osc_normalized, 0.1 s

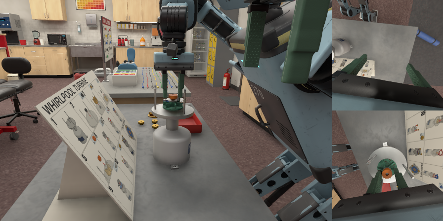R 410 54 215, 0 0 -100, 98 19 0, 35. L 295 418 348, 0 0 -100, 0 100 0, 110. Base. Camera 408 682 375, 3 -95 -32, -100 -4 1

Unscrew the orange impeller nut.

[0.000, 0.000, 0.000, 0.000, 0.000, 0.000, 0.36, 0.000, 0.000, 0.000, 0.000, 0.000, 0.000, -1.00, 0.000, 0.000, 0.000]
